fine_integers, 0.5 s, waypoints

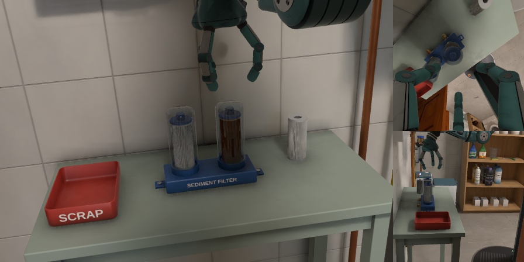R 543 226 231, -9 -7 -99, -78 -61 12, 80, tips 0 -49 152, 42 24 153, -42 24 152. Camera -214 147 454, 90 17 -40, 15 -99 -7
54274,22574,23074,27248,-13337,-775,8008,0,-4861,15234,4172,2409,15250,-4177,2412,15248

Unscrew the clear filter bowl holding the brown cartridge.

54347,22595,19031,27266,-13286,-768,8083,0,-4797,15186,4269,2460,15261,-4265,2458,15260
